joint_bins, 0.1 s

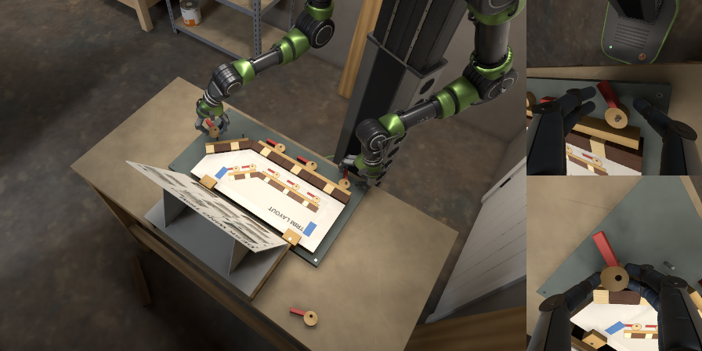R joints 0 -4 94 -15 -52 -157, 501 -240 85, 0 0 -100, -95 30 0, 31, tips 0 -25 145, 12 22 145, -12 23 145. L joints -15 -38 113 -17 -84 -61, 202 173 50, 7 -36 -93, -18 91 -37, 52, tips 0 35 146, 12 -33 147, -12 -34 146. Torso joints 823. Base. Camera 812 547 1094, -29 -44 -85, -83 56 -1

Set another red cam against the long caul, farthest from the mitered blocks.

128 128 128 128 128 128 32 128 128 128 128 128 128 128 128 128 112 130 127 131 123 143 105 128 128 128 128 128 128 128 128 128 128 128 128 128
